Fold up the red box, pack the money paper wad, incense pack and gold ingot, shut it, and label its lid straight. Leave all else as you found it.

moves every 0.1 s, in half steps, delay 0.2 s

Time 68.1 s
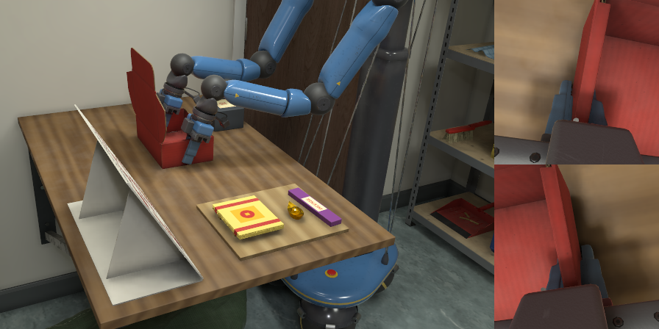C526 R435678671468593484455500589013e519633725 L462678618466593483455500589013e559633643

R499524498
R500532500
R501538502497502503506
R503544501
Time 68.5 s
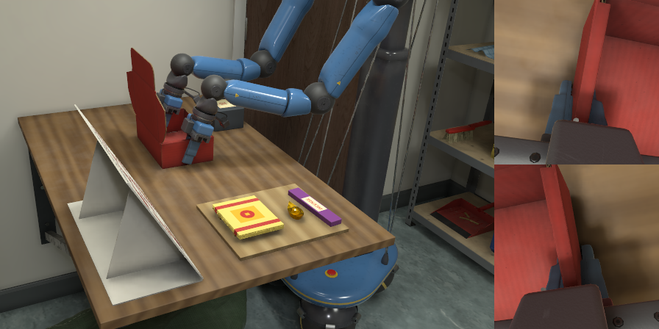C526 R435678671468593484455500589013e519632724 L462678618466593483455500589013e559633643

R503548501
R503548501
hold
hold
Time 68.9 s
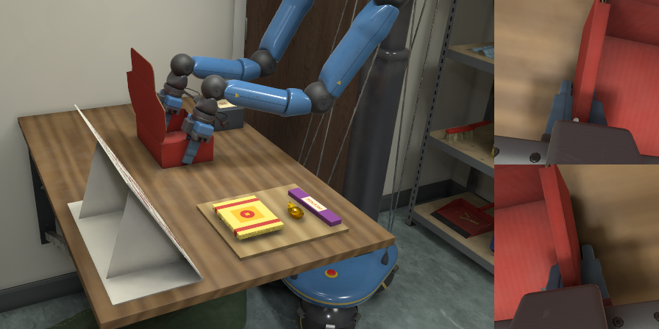C526 R435679671468593484456500590013e519632724 L462678618466593483455500589013e559633643

hold
hold
hold
hold
